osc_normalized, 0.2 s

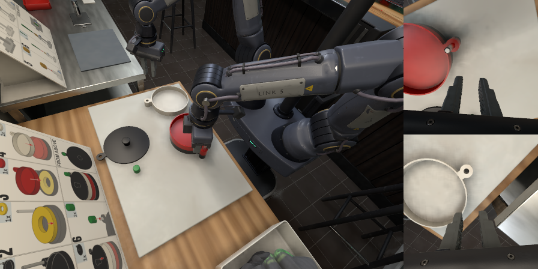R 447 -334 136, -1 0 -100, 72 -69 0, 22. L 448 39 151, 0 0 -100, 46 89 0, 22. Base. Camera 641 274 631, -38 -44 -81, -86 49 13

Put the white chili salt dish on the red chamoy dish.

[-0.009, 0.049, -0.235, 0.000, 0.000, 0.000, 0.60, 0.093, 0.302, 0.090, 0.000, 0.000, 0.000, 0.60, 0.000, 0.000, 0.000]
